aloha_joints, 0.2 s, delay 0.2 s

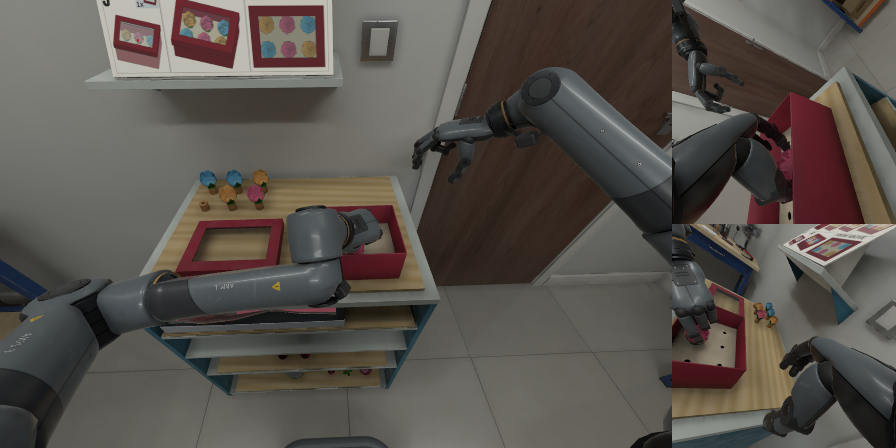R joints 45 68 -23 98 102 -70 -26, 620 -244 200, 9 15 -99, 53 83 17, 66, tips 17 5 123, 27 88 125, 6 88 125, -13 40 66. L joints 49 39 -64 128 20 -71 23, 500 -56 93, 46 12 -88, -45 89 -11, 28, tips 17 -16 124, 26 -75 125, 6 -45 63, -14 -43 56. Torso joints 564. Base. Head -2 45. Camera 132 -3 521, 71 -2 -71, -3 -100 0
[0.863, 0.684, -1.125, 2.225, 0.348, -1.245, 0.397, 0.29, 0.017, -0.016, 0.124, 0.026, -0.075, 0.125, 0.006, -0.045, 0.063, -0.014, -0.043, 0.056, 0.793, 1.193, -0.395, 1.709, 1.779, -1.221, -0.451, 0.68, 0.017, 0.005, 0.123, 0.027, 0.088, 0.125, 0.006, 0.088, 0.125, -0.013, 0.040, 0.066, 0.564, 0.000, 0.000, 0.000, -0.034, 0.785]

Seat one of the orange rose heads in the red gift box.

[0.902, 0.695, -1.098, 2.248, 0.402, -1.275, 0.399, 0.30, 0.017, -0.015, 0.124, 0.026, -0.076, 0.125, 0.006, -0.043, 0.070, -0.014, -0.040, 0.062, 0.789, 1.193, -0.395, 1.711, 1.778, -1.217, -0.452, 0.68, 0.017, 0.006, 0.123, 0.027, 0.087, 0.124, 0.006, 0.087, 0.125, -0.013, 0.040, 0.066, 0.566, 0.000, 0.000, 0.000, -0.033, 0.785]
